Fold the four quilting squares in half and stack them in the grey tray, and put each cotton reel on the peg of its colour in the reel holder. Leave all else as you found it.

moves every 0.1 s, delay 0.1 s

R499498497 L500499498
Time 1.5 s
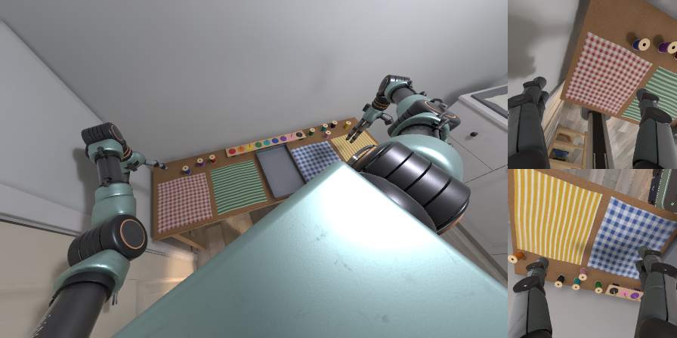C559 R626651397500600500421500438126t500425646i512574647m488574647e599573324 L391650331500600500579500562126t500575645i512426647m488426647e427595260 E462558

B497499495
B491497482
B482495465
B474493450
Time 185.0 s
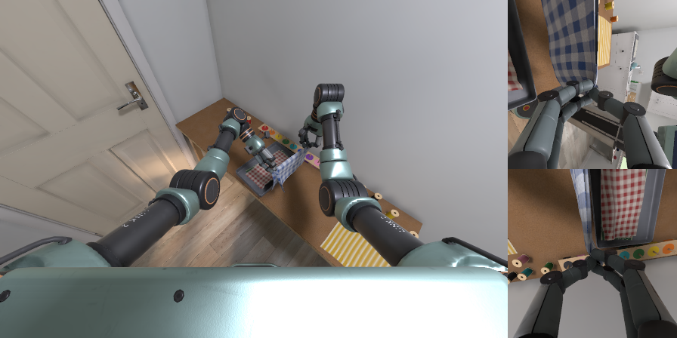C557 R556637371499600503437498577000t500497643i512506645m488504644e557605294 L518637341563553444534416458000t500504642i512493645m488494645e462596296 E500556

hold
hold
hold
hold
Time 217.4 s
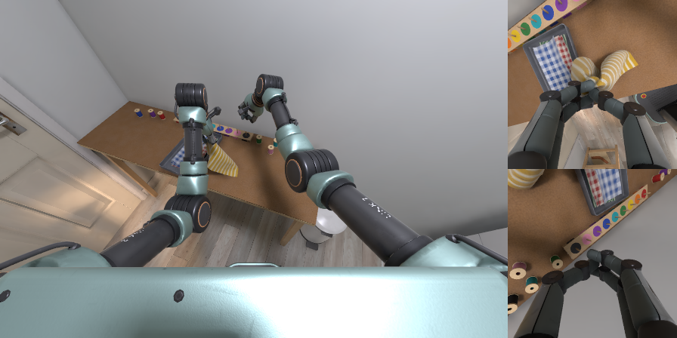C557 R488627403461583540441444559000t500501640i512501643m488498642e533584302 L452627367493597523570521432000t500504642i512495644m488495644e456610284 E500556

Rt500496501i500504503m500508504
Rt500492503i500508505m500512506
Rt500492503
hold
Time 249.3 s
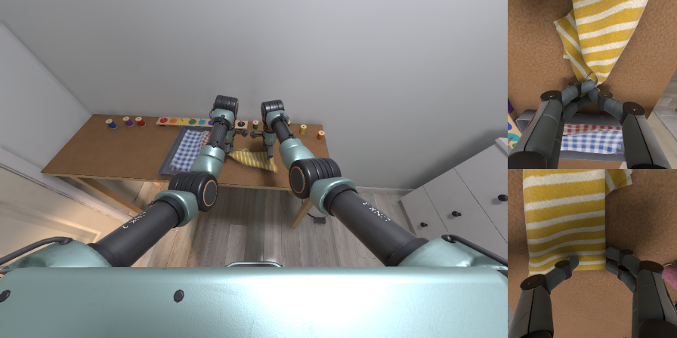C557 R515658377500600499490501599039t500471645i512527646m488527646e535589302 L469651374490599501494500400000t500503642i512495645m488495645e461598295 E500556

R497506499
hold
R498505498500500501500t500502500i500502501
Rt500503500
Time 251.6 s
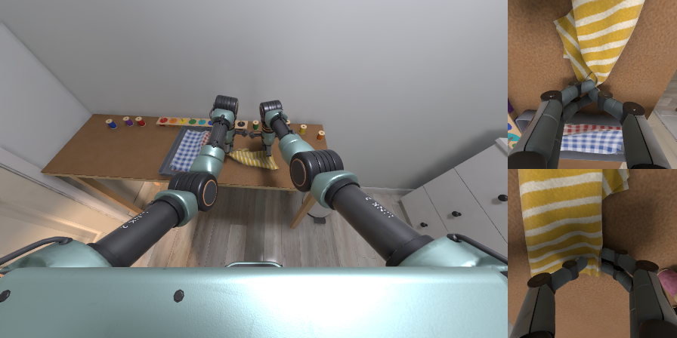C557 R514659379500600499488501599010t500488641i512516644m488515644e536585303 L469651374490599501494500400000t500503642i512495645m488495645e461598295 E500556

Rt500485506i500510504
Rt500483506i500512504m500512504
Rt500485504i500510503m500510502
Rt500487503i500508502
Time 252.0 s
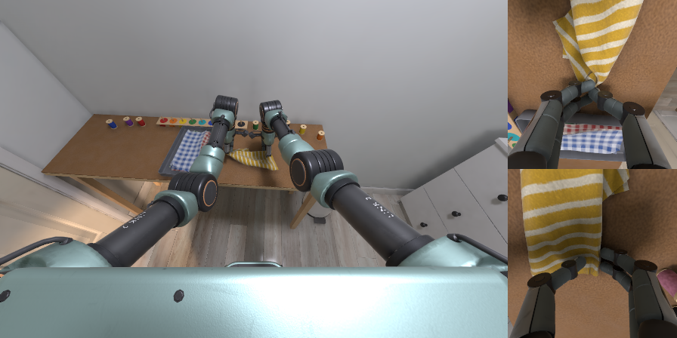C557 R514659379500600499488501599022t500481644i512520646m488520646e535585304 L469651374490599501494500400000t500503642i512495645m488495645e461598296 E500556

R501504496t500488503i500507502m500506501
Rm500504501
hold
Ri500505501m500501501
Rt500502501i500495500m500495500
R501504496t500504500m500494499
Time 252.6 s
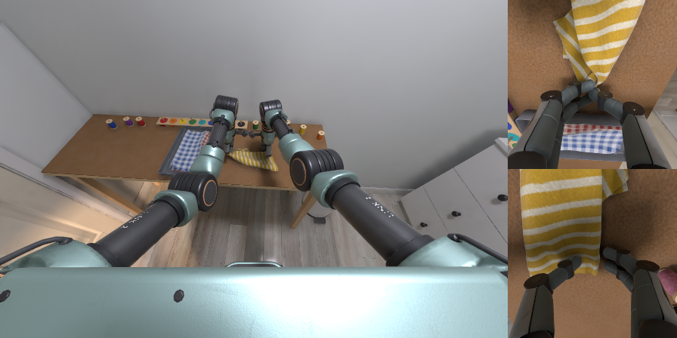C557 R514658379500600499488501599032t500476646i512524647m488525647e535585304 L469651374490599501494500400000t500503642i512495645m488495645e461598296 E500556

Rt500505500i500493499m500493499
Rt500506499i500493499m500494499
R501504496t500504499i500495499m500498500
Rt500510496i500492497m500494498
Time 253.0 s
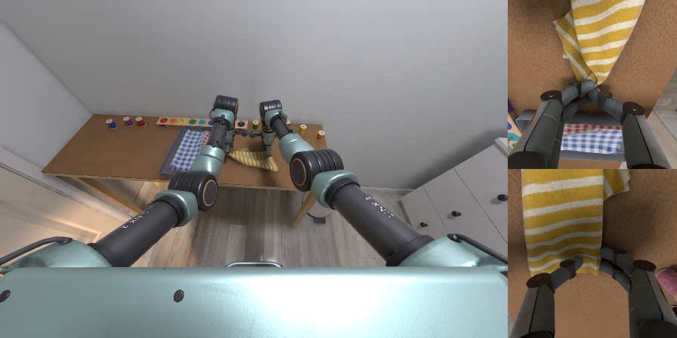C557 R514659379500600499488501599023t500479646i512518647m488518646e535585304 L469651374490599501494500400000t500503642i512495645m488495645e461598296 E500556

R501503498t500516494i500489496m500489496
Rt500517494i500489496m500489496
Ri500492497
R501501497t500504499i500495498m500496499
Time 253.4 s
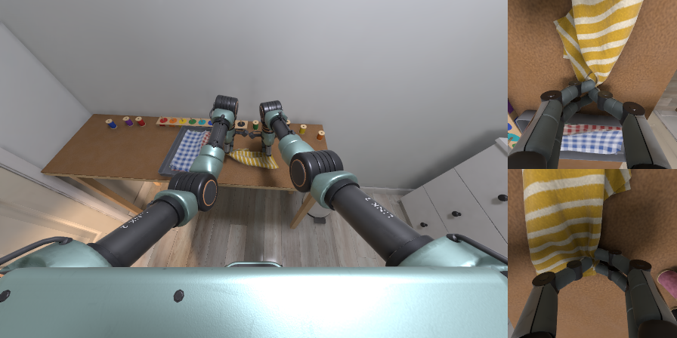C557 R514659378500600499488501599000t500493640i512510644m488510643e535586303 L469651374490599501494500400000t500503642i512495645m488495645e461598295 E500556

R501501496t500499502i500498500m500499501
R501502496t500496503i500500501m500500501
Rt500495503i500501501m500501501
R501503497t500495503i500501502m500502502
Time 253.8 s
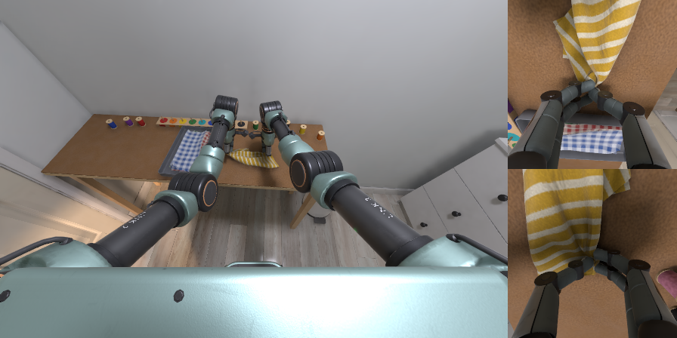C557 R514659379500600499488501599000t500493641i512510644m488510644e535586304 L469651374490599501494500400000t500503642i512495645m488495645e461598295 E500556

Rt500495503i500502502
Rt500494503m500503502
Rt500495503
Rt500499501i500499500m500499500
R501503496t500507498i500493498m500493498
Rt500515493i500487495m500487495
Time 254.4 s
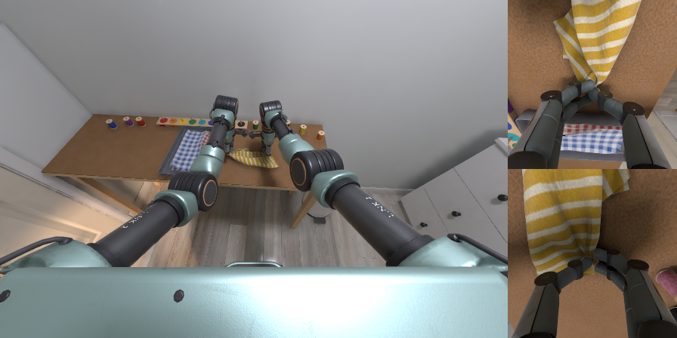C557 R514659379500600499488501599000t500492642i512509645m488509645e536585304 L469651374490599501494500400000t500503642i512495645m488495645e461598296 E500556

Rt500516492i500485494m500486494
Rt500516492m500485494
hold
Ri500485493
Rm500485493
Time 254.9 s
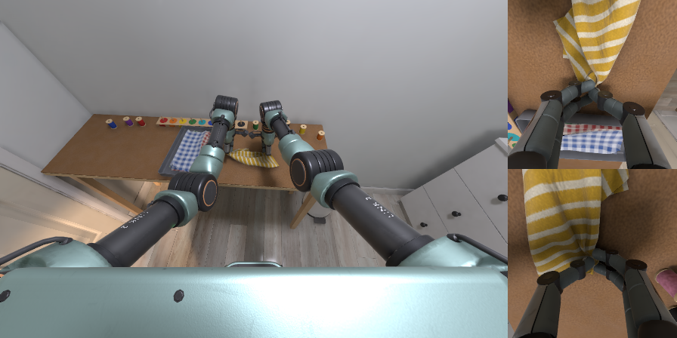C557 R514659379500600500488500599000t500495642i512507645m488508645e535585304 L469651374490599501494500400000t500503642i512495645m488495645e461598295 E500556

Rt500516491
R501504495
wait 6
R501500495
R501497495
R501493496
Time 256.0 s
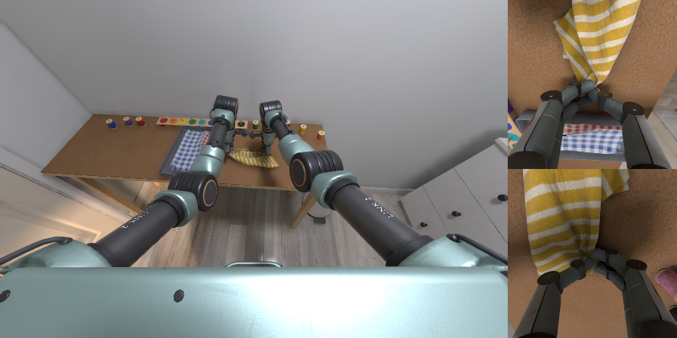C557 R514659379500600500488501599000t500495642i512507645m488508645e535586303 L469651374490599501494500400000t500503642i512495645m488495645e461598295 E500556

R501489497m500485493
R500486497
R500487498
R501489498
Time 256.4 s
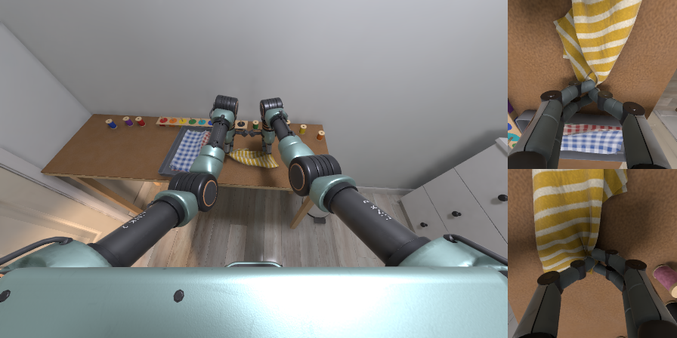C557 R514655378500600499488501599000t500495642i512507645m488508645e535588302 L469651374490599501494500400000t500503642i512495645m488495645e461598295 E500556

R501490499
hold
hold
hold
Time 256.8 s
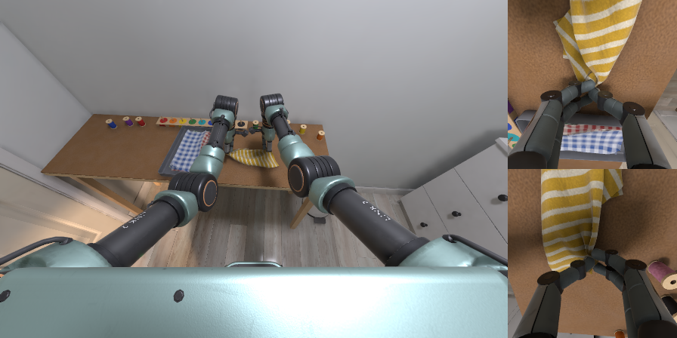C557 R514652378500600499488501599000t500495642i512507645m488508645e535589301 L469651374490599501494500400000t500503642i512495645m488495645e461598295 E500556

hold
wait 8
R500496498 L500496498
R500489498e501490501 L500489498e499489502
R500481497e501482501 L500481499e499480502
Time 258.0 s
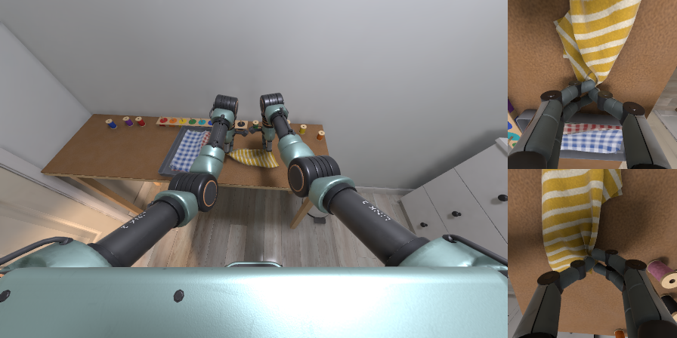C557 R514651378500600499488501599000t500495642i512507645m488508645e535589301 L469650374490599501494500400000t500503642i512495645m488495645e461598295 E500556

R501475497e501478501 L500475499e499476503
R501475497e501478501 L500476498e499477502
R500476499e501476502 L500476499e499477502
R500480498e501477502 L500480499e499478502
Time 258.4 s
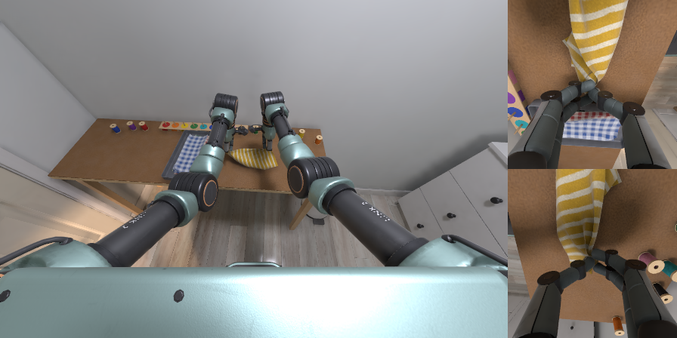C557 R514650378500600499488501599000t500495642i512507645m488508645e534590301 L469649374490599501494500400000t500503642i512495645m488495645e461599295 E500556

R500484498e501477502 L500484499e499478502
R500491498e502482502 L500491498e498484501
Re502490502
hold
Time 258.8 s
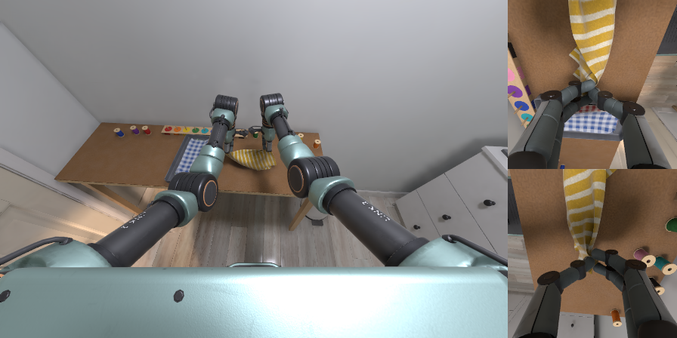C557 R514652378500600499488501599000t500495642i512507645m488508645e534589301 L469651374490599501494500400000t500503642i512495645m488495645e461598295 E500556

hold
hold
hold
hold
R501496497 L499497499500499499500
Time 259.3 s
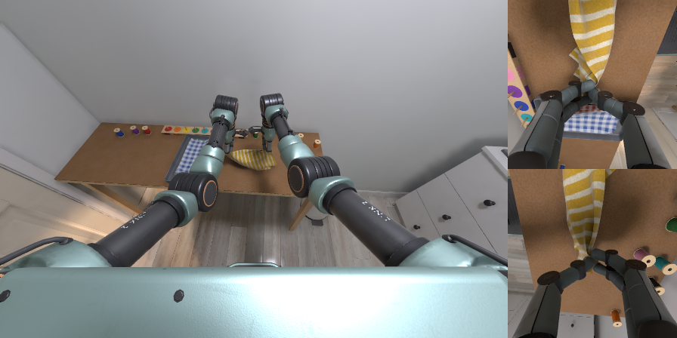C557 R514652378500600499488501599000t500495642i512507645m488508645e535589301 L469650374490599501494500400000t500503642i512495645m488495645e461598295 E500556

R502494497500501500500 L499494500
R502491497500502500500 L498491500500498498500
R503488496501503500500 L498489500500497496500
R503486496501503500500 L497488500500496496500
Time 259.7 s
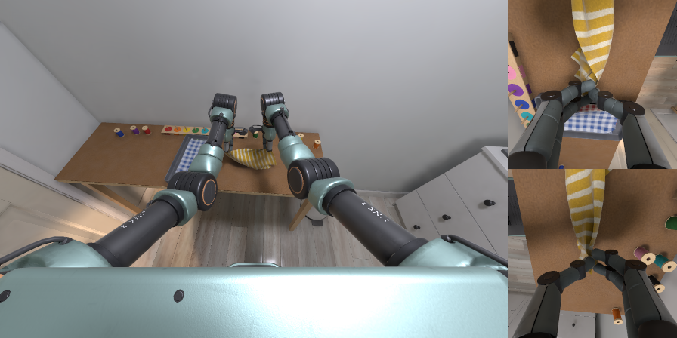C557 R514650378500600499489501599000t500495642i512507645m488508645e534590301 L469649374491600500495500400000t500503642i512495645m488495645e460598295 E500556

R503486496500503501500 L497487500500496496500
R503485497500504501500 L498485500500496496500
R503484498500504500500 L498485500500497496500
R502482498 L499484500500498497500
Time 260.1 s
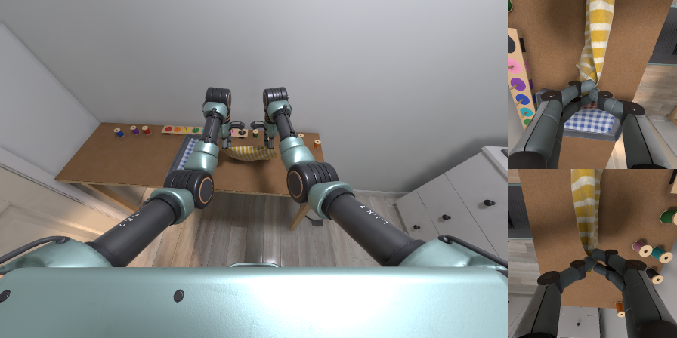C557 R516644377499600500495500600000t500495642i512507645m488508645e534592299 L468643375498600500501500400000t500503642i512495645m488495645e458597297 E500556

R501483498 L499484500
R500484499 L500484500
R500484499 L500486499
R501486499 L500488499
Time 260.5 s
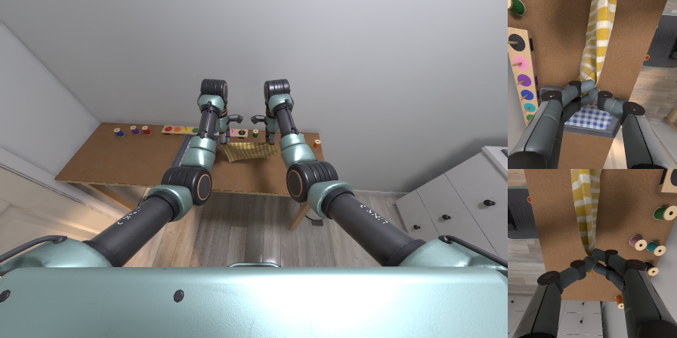C557 R516637377500600500496500600000t500495642i512507645m488508645e534591300 L467637376500600500503500400000t500503642i512495645m488495645e457596298 E500556

R501488499 L500488499
R500490499 L500490499
R500492499 L500493499
L500496498
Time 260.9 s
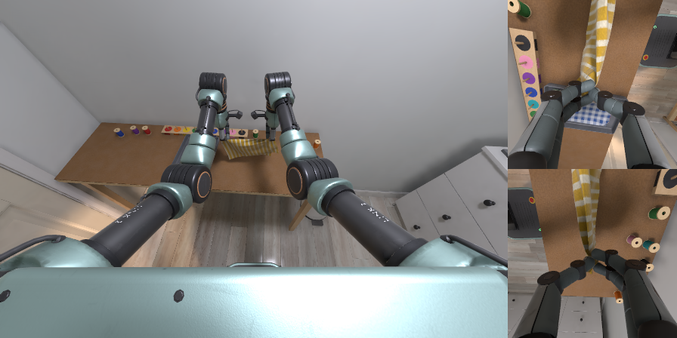C557 R516632377499600500496500600000t500495642i512507645m488508645e534589301 L467632376500600500503500400000t500503642i512495645m488495645e457594299 E500556

hold
hold
hold
hold
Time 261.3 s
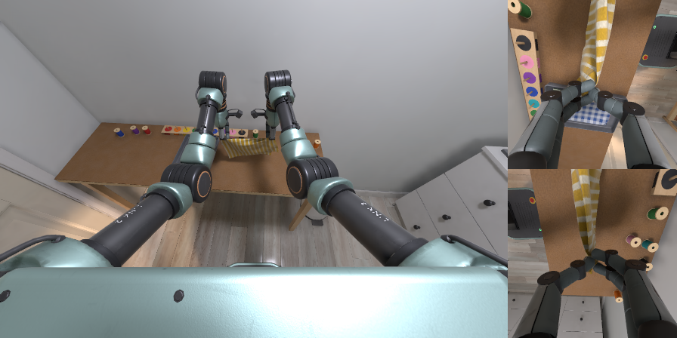C557 R516632377500600500496500600000t500495642i512507645m488508645e534589301 L467632376500600500503500400000t500503642i512495645m488495645e457594299 E500556

hold
hold
L499499499
hold
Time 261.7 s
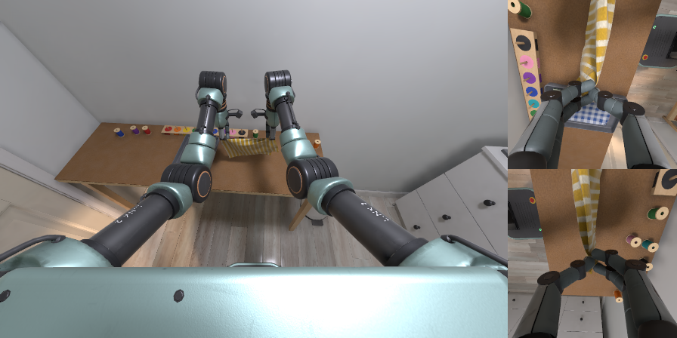C557 R516632377500600500496500600000t500495642i512507645m488508645e534589301 L467632376500600500503500400000t500503642i512495645m488495645e457594299 E500556

hold
L500499498
hold
hold
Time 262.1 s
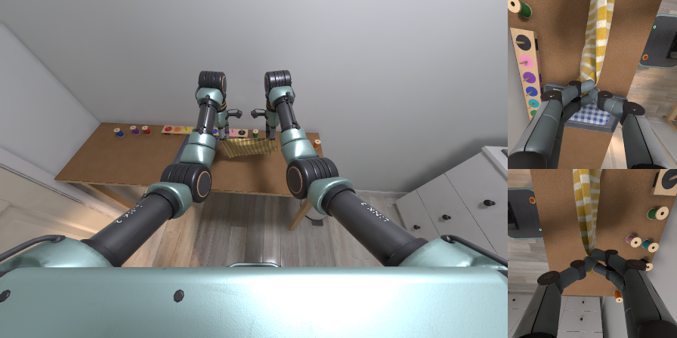C557 R516632377500600500496500600000t500495642i512507645m488508645e534589301 L467632376500600500503500400000t500503642i512495645m488495645e457594299 E500556

hold
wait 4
B495501499
B484503497
R500497497 B470506494
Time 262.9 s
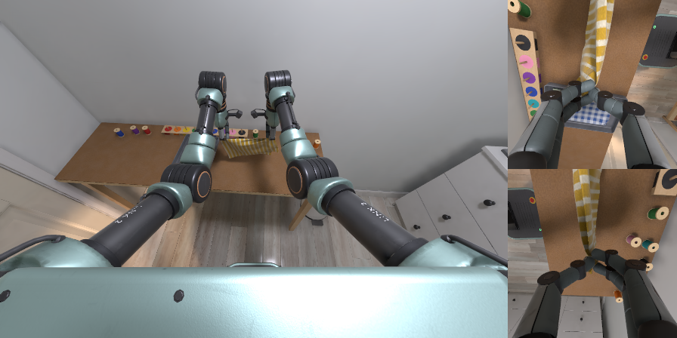C557 R516632377499600500496500600000t500495642i512507645m488508645e534589300 L467632375500600500503500400000t500503642i512495645m488495645e457594298 E500556

B456510492
B447512490
R499497495 L498497496501500500500 B442512489
R500499498501500500500 B442512489
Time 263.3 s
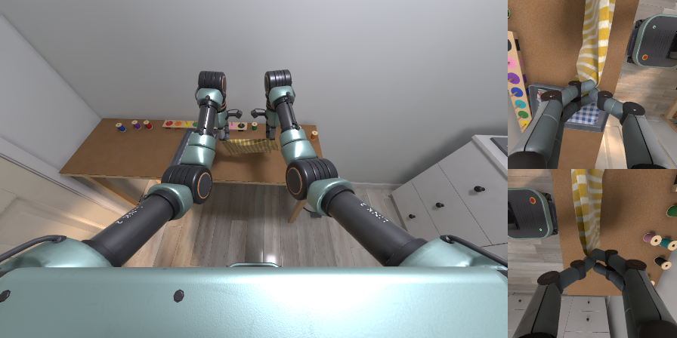C557 R516631376499600500496500600000t500495642i512507645m488508645e533590299 L467632375500600500503500400000t500503642i512495645m488495645e457595297 E500556

R501500501 L500500501 B448511490
B456510491
B467507493
B480504496
